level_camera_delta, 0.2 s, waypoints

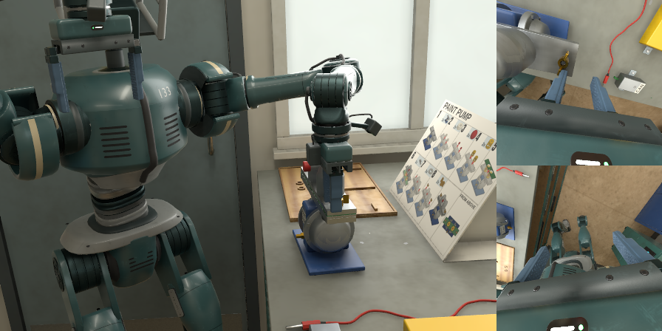R -236 133 782, 0 100 0, -80 0 -60, 110. L 138 370 886, 1 100 0, 9 0 -100, 41. Base. Camera 558, -2 31 95, 100 6 0

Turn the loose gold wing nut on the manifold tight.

R500500500 L506500516500500500501 B500500500
